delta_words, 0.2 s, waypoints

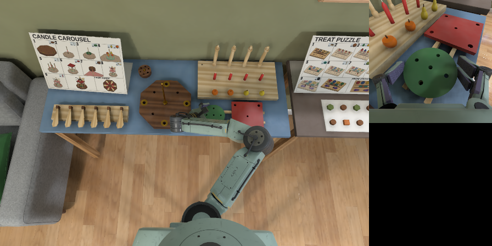R 147 1208 470, 72 57 39, 47 0 -88, 112. Base. Camera 1236, 0 94 33, 100 0 0

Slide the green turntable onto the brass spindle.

R up 13 close 10 B500500500
